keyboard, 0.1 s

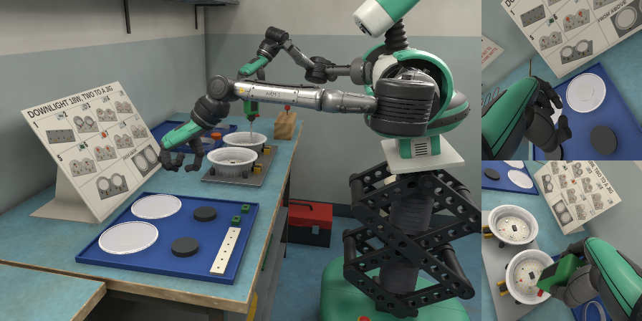R 38 245 1241, 1 100 -1, -90 0 -45, 35, tips 14 21 124, 21 72 125, 4 72 125, -12 69 122, -27 68 109. L -133 325 756, 1 100 0, 100 -1 -6, 4, tips 17 -33 106, 18 -61 108, 7 -43 74, -10 -40 66, -21 -39 60. Base. Camera 1229, 0 36 93, 100 0 0

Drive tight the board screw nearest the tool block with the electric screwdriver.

R> f2 x15 thumb 1 0 0 ring 0 -1 0
